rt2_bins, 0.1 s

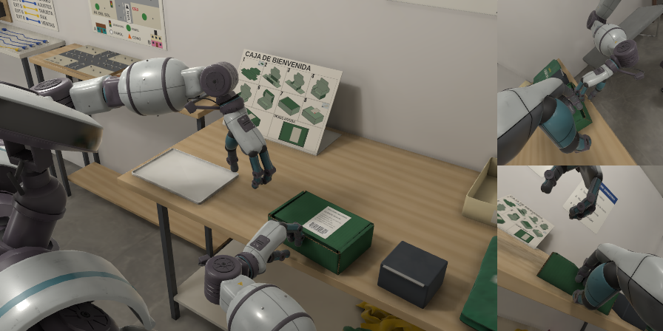R 710 37 43, 74 6 -67, 67 6 74, 19, tips 21 38 153, 30 77 155, 6 78 154. L 697 190 195, 6 11 -99, -12 99 11, 62, tips 21 -17 153, 30 -99 155, 6 -99 154. Base. Camera 8 -675 898, 54 66 -52, 77 -63 -1

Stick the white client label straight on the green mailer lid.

0 117 127 131 128 128 128 210 128 126 128 128 129 128 128 130 128 128 128 128 128 128 128 121 128 128 128 128 128 128 128 128 128 128 128 128
